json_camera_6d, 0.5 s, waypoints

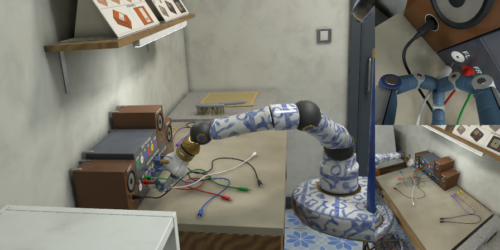R -100 207 1453, -57 73 38, -7 -51 86, 1, tips 0 -9 133, 5 3 130, -7 6 133. Base. Camera 687, -8 -95 -30
{"arm": {"position": [-0.100, 0.207, 1.453], "rotation": [-0.816, -0.466, -0.341, -0.071, -0.505, 0.860], "gripper": 0.001, "thumb": [0.000, -0.009, 0.133], "index": [0.005, 0.003, 0.130], "middle": [-0.007, 0.006, 0.133]}, "base": [0.000, 0.000, 0.000]}

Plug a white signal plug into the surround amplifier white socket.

{"arm": {"position": [-0.101, 0.208, 1.454], "rotation": [-0.816, -0.465, -0.342, -0.073, -0.505, 0.860], "gripper": 0.000, "thumb": [0.000, -0.002, 0.128], "index": [0.000, 0.000, 0.127], "middle": [0.003, -0.002, 0.125]}, "base": [0.000, 0.000, 0.000]}
